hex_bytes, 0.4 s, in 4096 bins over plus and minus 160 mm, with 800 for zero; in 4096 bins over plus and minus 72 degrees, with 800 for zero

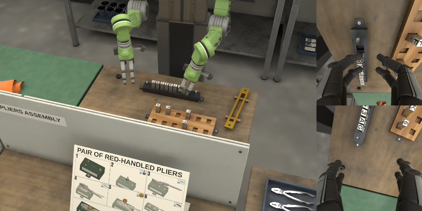R -170 1172 1377, 4 100 -4, 6 -4 -100, 126, tips 18 -74 147, 18 74 147, -18 74 147, -18 -74 147. L 93 1244 1333, -29 95 9, -30 0 -95, 34, tips 18 25 146, 18 -25 146, -18 -24 147, -18 25 147. Base. Camera 1330, -2 71 70, 100 3 0

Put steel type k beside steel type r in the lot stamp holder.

7FC809804800800800000800800800800800800800800800800800800702C4E86580C8477FEBAD800800800800800800800800800800800800800800800
